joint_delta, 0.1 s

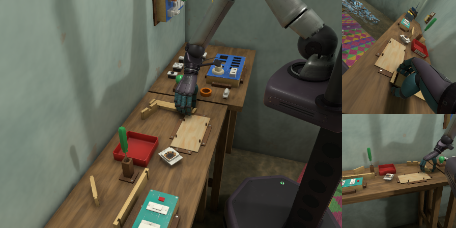R joints -6 51 10 103 -132 -46 47, 420 212 22, -12 3 -99, -29 95 7, 50, tips 15 14 124, 21 80 126, 4 79 125, -12 80 122, -28 81 109. Torso joints 703. Camera -138 954 682, 54 -60 -60, -75 -66 -2

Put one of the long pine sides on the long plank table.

R511506513498489507505492t500504500i500495500m500495500r500495500l500496500
